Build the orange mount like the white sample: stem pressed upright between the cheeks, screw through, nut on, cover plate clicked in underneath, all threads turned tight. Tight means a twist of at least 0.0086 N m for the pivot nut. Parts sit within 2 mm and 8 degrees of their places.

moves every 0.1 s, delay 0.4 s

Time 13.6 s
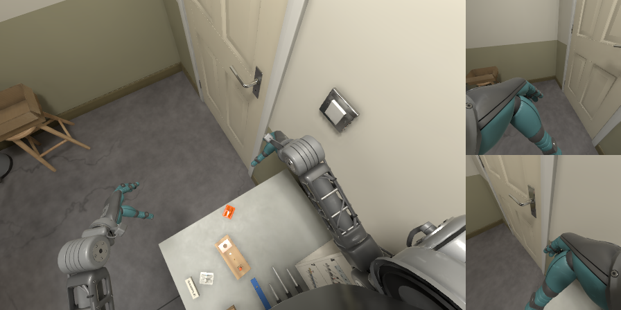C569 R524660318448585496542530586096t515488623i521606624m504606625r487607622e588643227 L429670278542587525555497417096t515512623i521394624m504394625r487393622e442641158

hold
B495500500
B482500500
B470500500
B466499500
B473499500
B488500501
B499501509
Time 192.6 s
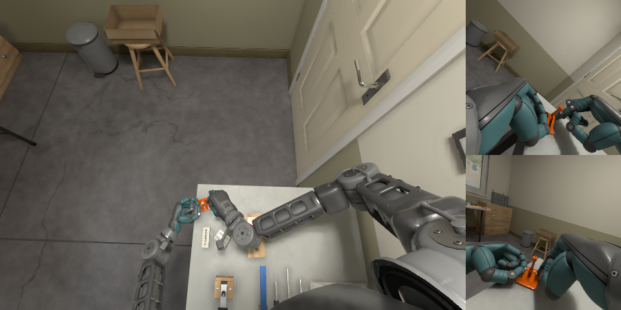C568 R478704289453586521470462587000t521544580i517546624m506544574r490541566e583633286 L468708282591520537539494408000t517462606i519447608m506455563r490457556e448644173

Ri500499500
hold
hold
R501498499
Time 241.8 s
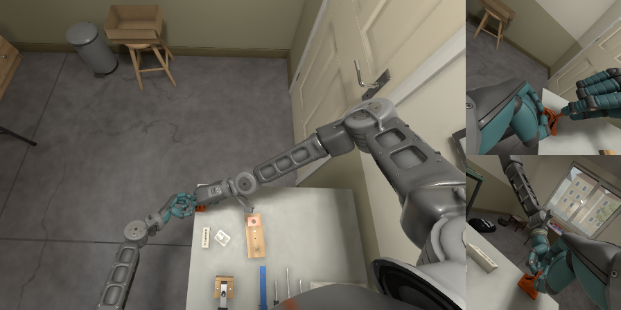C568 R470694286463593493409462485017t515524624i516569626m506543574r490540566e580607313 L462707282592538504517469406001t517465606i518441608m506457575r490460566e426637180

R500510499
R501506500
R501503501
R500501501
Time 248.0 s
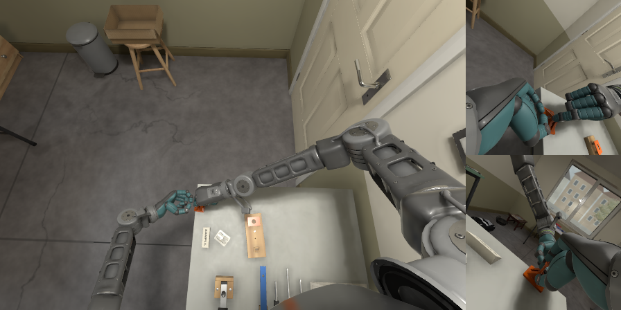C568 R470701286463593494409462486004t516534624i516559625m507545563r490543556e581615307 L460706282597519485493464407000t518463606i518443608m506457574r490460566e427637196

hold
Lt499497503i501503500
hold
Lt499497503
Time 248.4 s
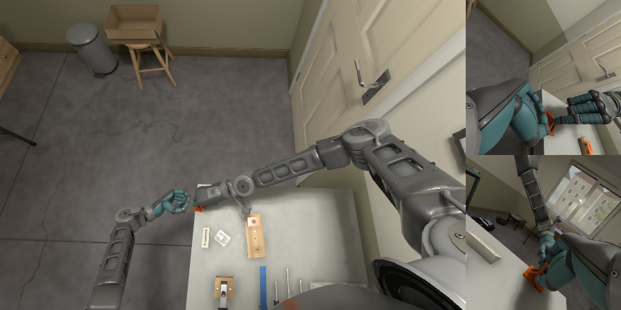C568 R470701286463593494409462486004t516534624i516559625m507545563r490543556e581615307 L458706283598511485490462408000t518463606i518443608m506457574r490460566e429636203

Lt499497503i501503500
Lt500497503
Lt500497503i501503500
Lt500497503i501503501
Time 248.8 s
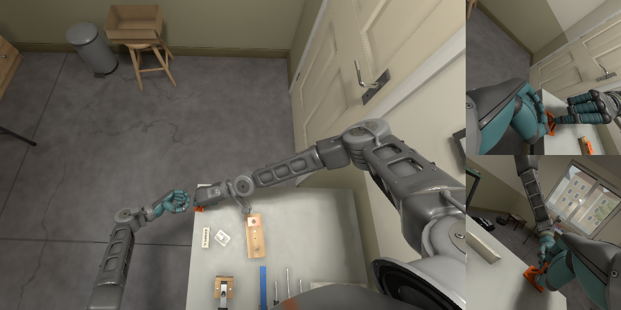C568 R470701286463593494409462486004t516534624i516559625m507545563r490543556e581615307 L458706283598512485490462408000t517460609i519445608m506457574r490460566e429636202

hold
Lt499497502i500503500
Lt499497502i500503500
Lt499497502i500503500
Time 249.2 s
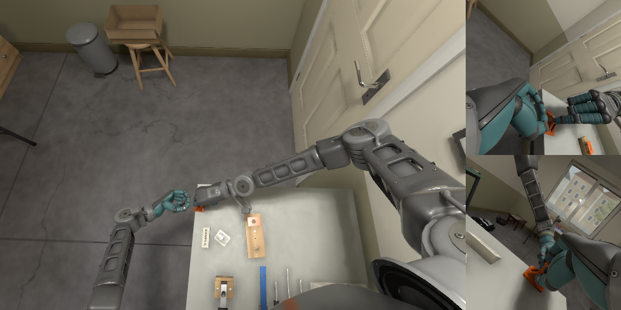C568 R470701286463593494409462486004t516534624i516559625m507545563r490543556e581615307 L458706283598512485490462408000t516458613i520446610m506457574r490460566e429636202

Lt499496502i500503500
L500500500501500500500t500495501i500503500
L498500500507500499500t500494500i500503500
L496500500514500498500i500503500
L496500500516500498500t500496499i500503500
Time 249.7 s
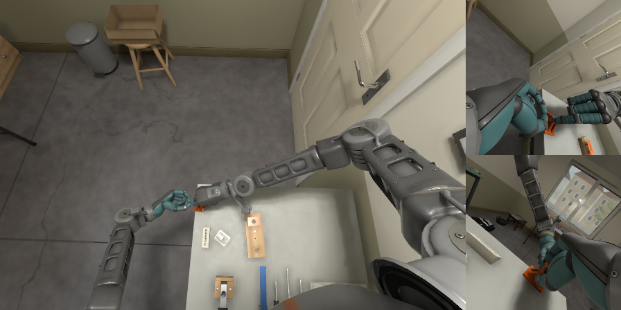C568 R470701286463593494409462486004t516534624i516559625m507545563r490543556e581615307 L458706283598512485490462408000t515457618i521447613m506457574r490460566e429636202

L497500500515500498500t498497500i500503500
L498500500509500498500t498499501i500503500
Lt498501502
hold
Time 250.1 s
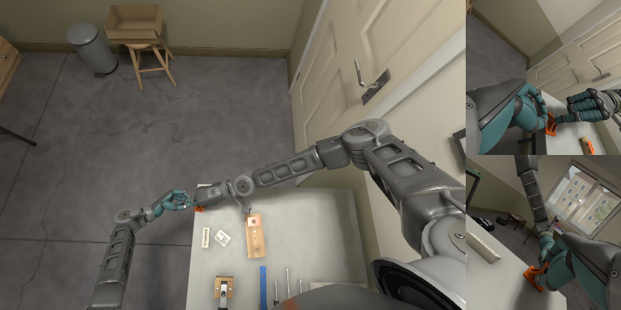C568 R470701286463593494409462486004t516534624i516559625m507545563r490543556e581615307 L457706283598512486490475404000t514454620i521446616m506457574r490460566e431635206

Li499503500
hold
Lt500506502i500495505
Lt501516504i499477510
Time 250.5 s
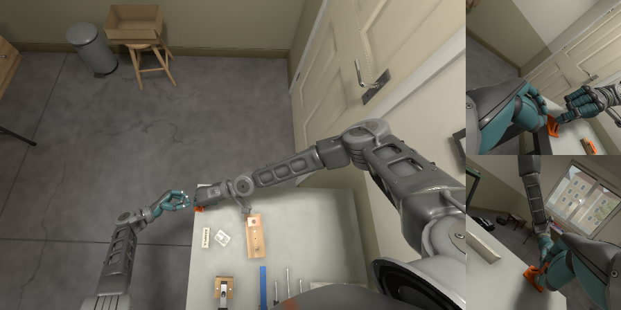C568 R470701286463593494409462486004t516534624i516559625m507545563r490543556e581615307 L456706283599512488490486402000t512456622i522447616m506457574r490460566e432634211

Lt502537504i497464510
Lt504539501i495457502
Lt503535497i495472497
Lt502523496i497484496
Rt500509497
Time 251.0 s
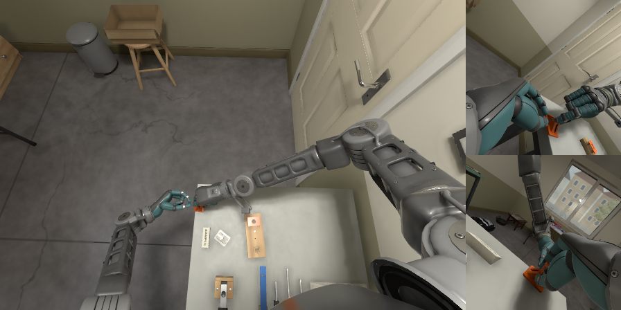C568 R470701286463593494409462486004t516534624i516559625m507545563r490543556e581615307 L456706283599512488489486402000t511463625i521440623m506457574r490460566e432634211

hold
hold
L501500500493500501500t500490501i500504501
L502500500488500502500
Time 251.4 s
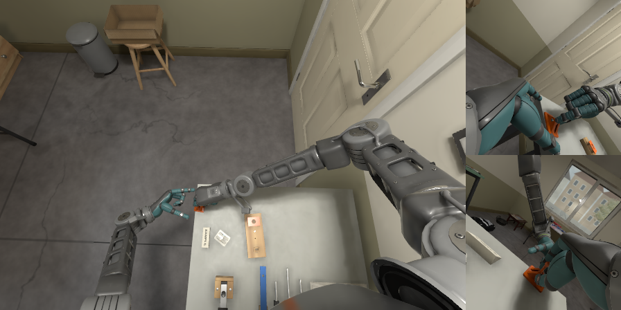C568 R470701286463593494409462486004t516534624i516559625m507545563r490543556e581615307 L456706283599512488489486402065t515507625i515397625m506457574r490460566e432634211

L501500499491500502500t500491501i500505501
Lt500494500i500508500
Lt500494500i500507500
L501501499t500494500i500506500
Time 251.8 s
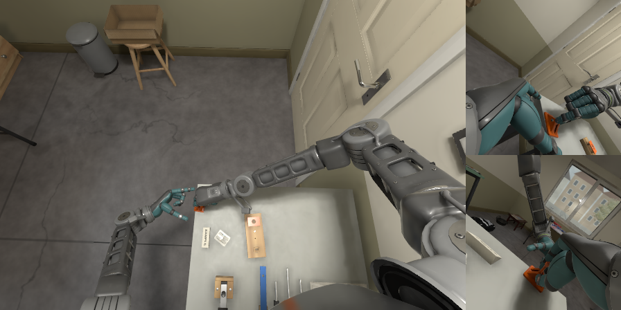C568 R470701286463593494409462486003t516534624i516559625m507545563r490543556e581615307 L456706283598512487489482402068t515509623i515396624m506457574r490460566e432635209

Lt500493500i500507500
L500500500t500494500i500507500
Lt500495500i500506500
Lt500495500i500506500
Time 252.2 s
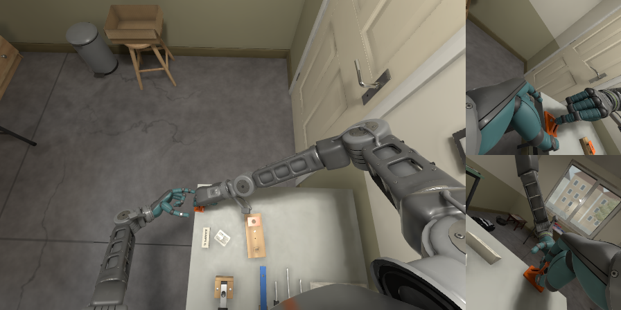C568 R470701286463593494409462486003t516534624i516559625m507545563r490543556e581616307 L457706283598512486490474404052t516498624i515406625m506457574r490460566e431635206

Lt500496500i500506500
Re498498505 Lt500496500i500506500e496504494
R501501500e496497510 Lt500497500i500505500e493509488
Re496497512 L500499499t500497500i500505500e493513484
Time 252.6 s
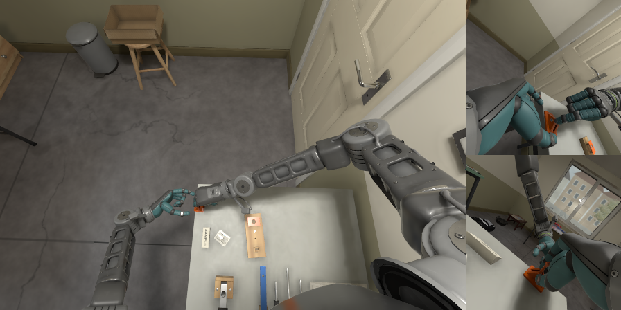C568 R470701286463593494409462486003t516534624i516559625m507545563r490543556e581616307 L457706283598512486490474404041t516491624i515413625m506457574r490460566e431636205

Re496498512 Lt500497500i500505500e493515483
Re496498513 Lt500496500i500504500e492517483
Re496499514 Lt500496500i500504500e491519483
R502501499e496499513 Lt500496500i500504500e491519483
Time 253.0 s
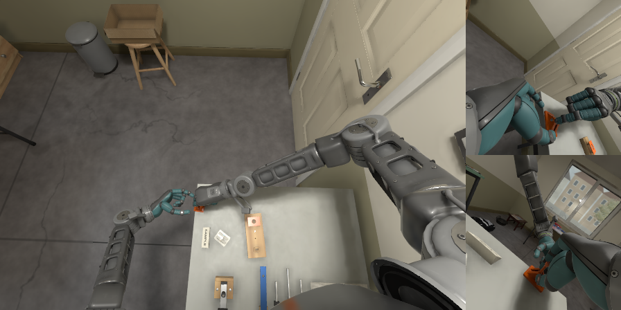C568 R469700286463593494409462486003t516534623i516560625m507545563r490543556e580614309 L457705283598512486490474404032t515486624i515421625m506457574r490460566e429636203

Re497500512 Lt500496500i500504500e492519484
R501501500t502508498i501488496e497501511 Lt500496500i500504500e492519486
R501501500e497501510 Lt500496500i500504500e492518487
Re498501509 L500500499t499496500i499504500e492518488
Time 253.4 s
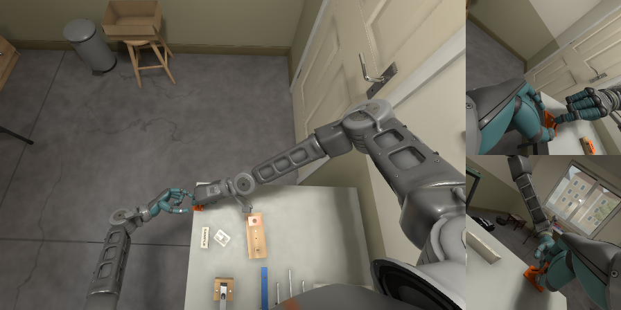C568 R467694286462592494409462487003t516534623i516560625m507545563r490543556e576607314 L454699283598513485489474404025t515482624i515426625m506457574r490460566e423638196

R501502499e499502507 Lt499496500i499504500e492517489
Re499503506 Lt500496500i500504500e493515491
R502502500500500499500e499502505 Lt500496500i500505500e494513493
Re500502503 Lt500496500i500505500e496511495
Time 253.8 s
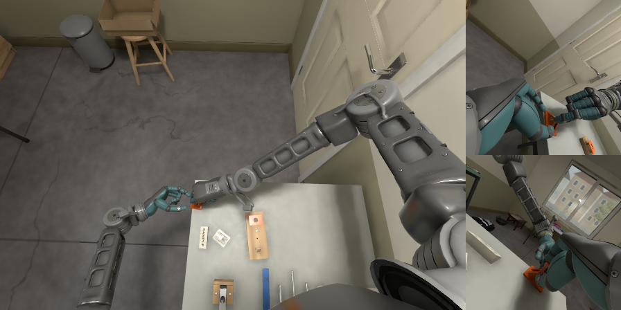C568 R472688285462592495408462488003t516534624i516560625m507545563r490543556e580600316 L460693282598512484487474404018t516477624i516431625m506457574r490460566e423639189

R501503499e500503502 L500501500t500496500i501505500e497508496
R501503499e500503501 Lt500496500i501505500e498506498
Re500503500 Lt500496500i501505500
Lt500496500i500505500
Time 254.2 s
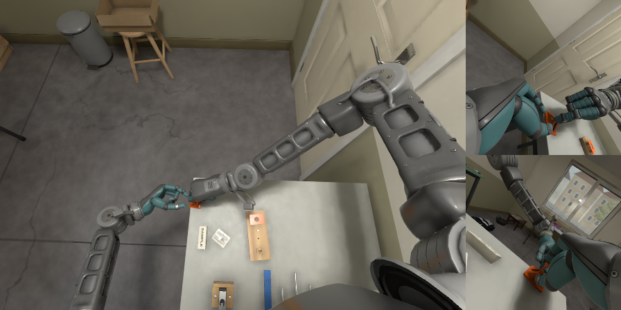C570 R470679281462593495408462488003t516534624i516560625m507545563r490543556e577592316 L457684278598512484488474404011t515473624i515436625m506457574r490460566e418637181

Lt500496500i500505500
Lt500495500i501505500
Lt500495500i501504500
Lt500495500
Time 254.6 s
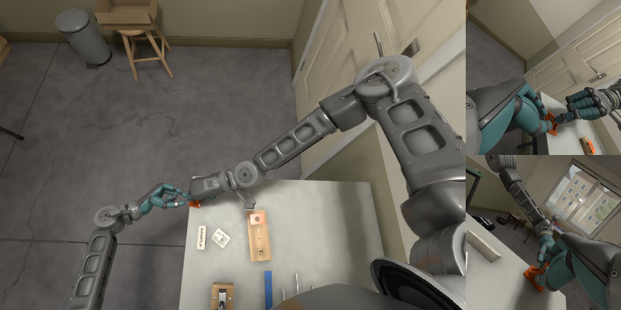C568 R470674284463593495408462488003t516534624i516560625m507545563r490543556e577587319 L457678281598512484487474404003t515468624i516442626m506457574r490460566e416635184

L502501500495500501500t500495500
Rt500508498 L504501501489500502500t500497499i500504499
L505500502485500503500t500492497i501509497m500500499r500500499
L506500502484500503500t500495498i500506498m500500497r500500497
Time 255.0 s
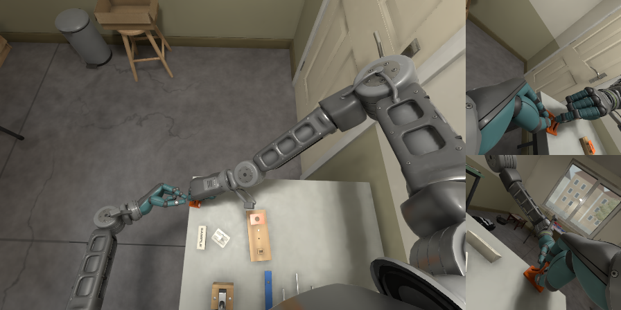C568 R470674284463593495408462488003t516534624i516560625m507545563r490543556e577587319 L457679281598512484487474404000t515462624i517448626m506457574r490460566e416635184

L506500502485499503500i501505498m500500497
L506501501489499502500m500500497r500500497
L504501500493500501500t500497499i500501500r500499498
Li500499500m500499500r500499500
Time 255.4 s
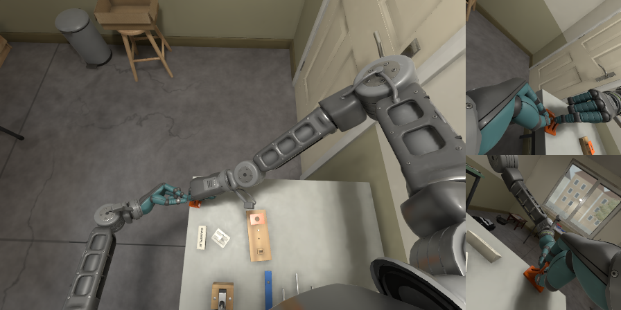C568 R470674284463593495408462488003t516534624i516560625m507545563r490543556e577587319 L458679282598512482488461409000t515460624i517449626m506457574r490460566e414633184

Lm500500502r500500502
Lt501495499i501502500
Lt500497499i501500500
Lt501494498i501503499
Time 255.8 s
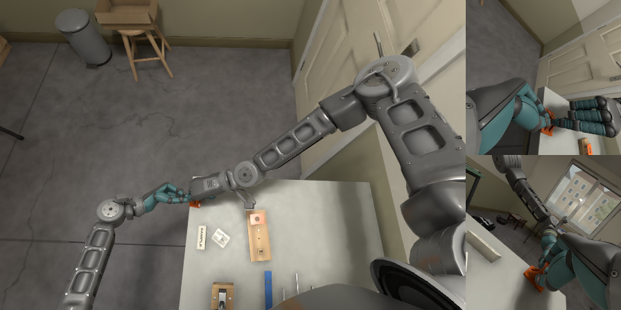C568 R470674284463593495408462488003t516534624i516560625m507545563r490543556e577587319 L460679282597512481490446416000t515462625i517451625m506457570r490460562e411631186

L501500500m500500499r500500499
L502500500m500500498r500499498
L503501500m500500497
L503501500r500500498
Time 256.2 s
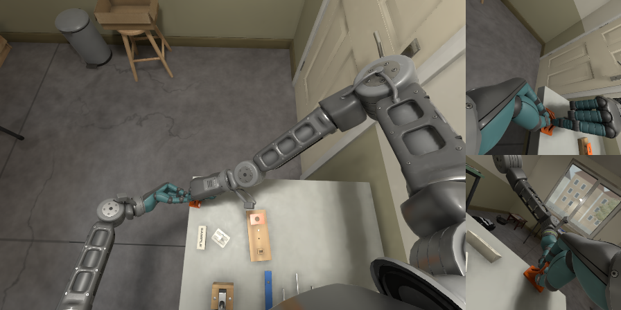C568 R470674284463593495408462488003t516534624i516560625m507545563r490543556e577587319 L460679282597512480490446417000t515460625i518449626m506457572r490460564e411631186

L503501500
L503500500t501492498i501508497
L503500499t501493498m500499498r500499499
Rt499508498i502488496
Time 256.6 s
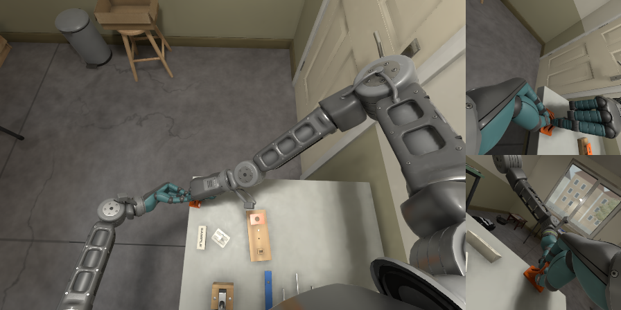C568 R470674284463593495408462488003t516534624i516560625m507545563r490543556e577587319 L461679282597512480490446417000t515459624i518448626m506457570r490459562e411631186

L503501499t501493498i500508497r500499499
hold
Lt502491497i500510496
L502500499501500500500t503490497i502512496m500500499r500500499
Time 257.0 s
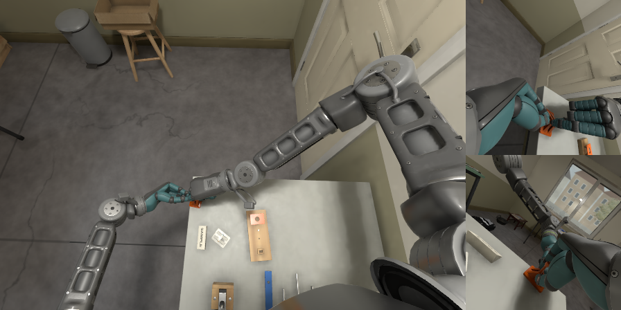C568 R470674284463593495408462488004t516534624i516559625m507545563r490543556e577587319 L461679283597512481490446417000t514458624i518450625m506456568r490459561e411631186

L502501498506500499500t503489496i502512495
L502501498514500497500t503488496i502514495m500500498r500500498
L502501499518500496500t503487495i502515494
L502500499520500496500t504486495m500500498r500499498
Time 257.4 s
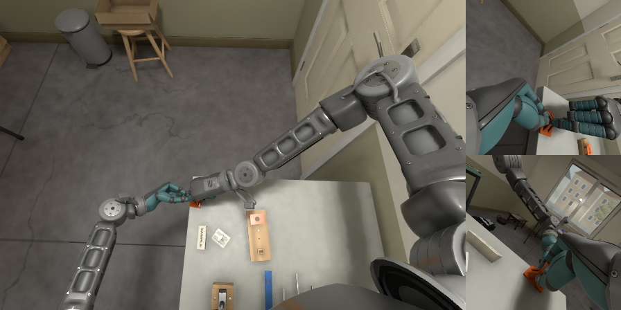C568 R470674284463593495408462488004t516534624i516559625m507545563r490543556e577587319 L461679283597512481490446417000t513458624i517449625m506456567r490458560e411631186

L502500499520500496500m500499498
L502500499520500496500t504487495
L502500499520500496500t504489496i502512495
L502501498520500496500t503492498i501509497m500501501
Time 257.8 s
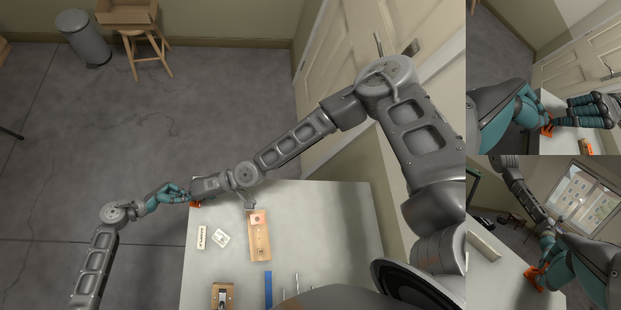C568 R470674284463593495408462488004t516534624i516559625m507545563r490543556e577587319 L461679283598512483489461409000t513458624i517449625m506456565r490458558e415634184

L502501499520500496500i502510497m500501502r500501501
L502501499519500496500t503493498i501508497m500501502r500501502
L502501499513500497500i501509497m500500502
Lt503491497i502511496
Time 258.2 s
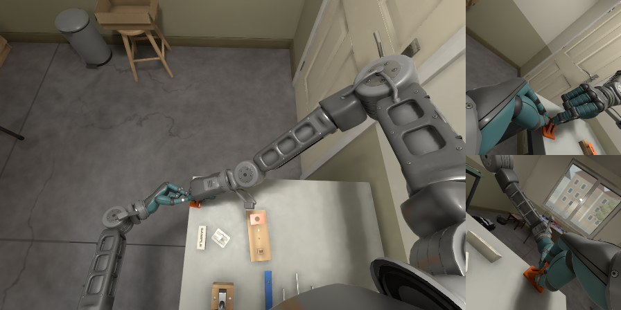C568 R470674284463593495408462488004t516534624i516559625m507545563r490543556e577587319 L461679283598511486487489401000t512458624i517449625m506455563r490457557e422638184

L502500499t503490496i502512495
Lt503489496i502513495m500500499r500500499
Lt503487496i502514495
L500501499t504486495i503515494m500500498r500499498
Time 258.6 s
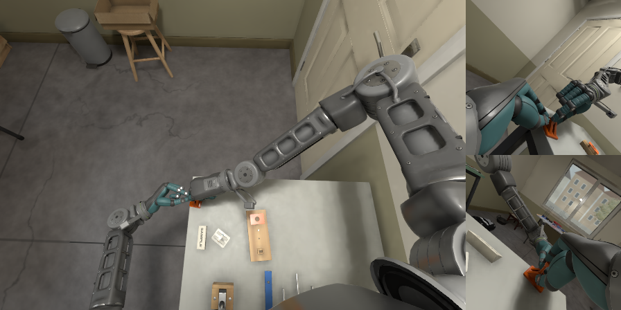C568 R470674284463593495408462488004t516534624i516559625m507545563r490543556e577587319 L461679283599509489488515402000t513458624i517448626m506456565r490458558e428640188

L497501500
L496501500494500501500t503500500i500499500m500500501r500500501
L496501500487500503500m500501505r500502505
L496501500482500504500t503492498i501505498m500501507r500502506e482493492
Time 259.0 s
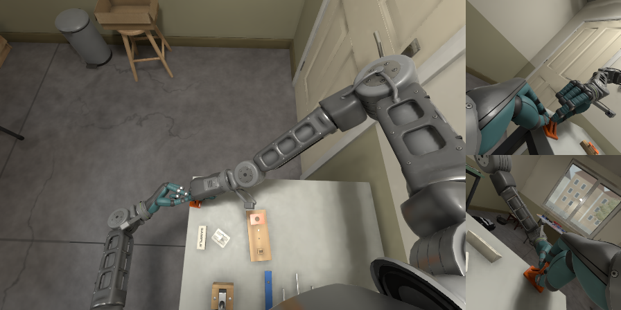C568 R470674284463593495408462488004t516534624i516559625m507545563r490543556e577587319 L461679283599509489488516402000t512458624i517450625m506456565r490458558e428640188

L497500501481500504500t503483494i503516494m500500501r500500501
L498500500482500504500m500500497r500499497
L500500500482500503500m500500497r500500497
L501501500481500503500t502500500i494500499m500500497r500499497
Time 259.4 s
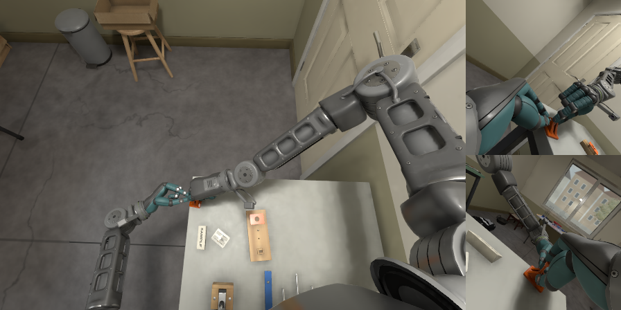C568 R470674284463593495408462488004t516534624i516560625m507545563r490543556e577587319 L460679283599510488487503401000t513460624i517448626m506457568r490459560e426639187

L500500500482500504500t503506503i494494502m500499501r500500501
L499500500482500504500t503505502i496496501m500500504r500501504
L500500500482500504500t505500500i499500500m500500504r500501504
L500500500488500503500t506500500i501501500m500500501r500500501
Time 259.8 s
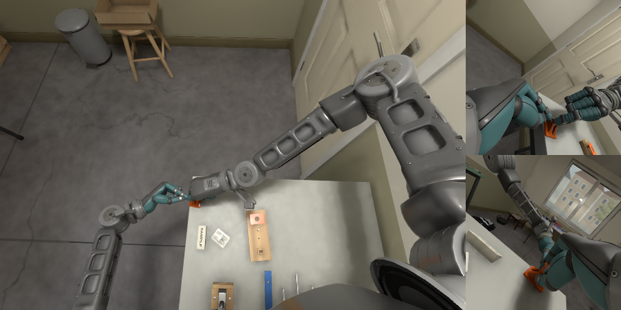C568 R470674284463593495408462488004t516534624i516560625m507545563r490543556e577587319 L459679283598511484488475404000t512452622i523455624m506457566r490458559e418636185

L500500500495500501500t506501500i501500500
hold
Lt505505502i500495502m500500501r500501501
Lt504503501i500495502m500500503r500501502
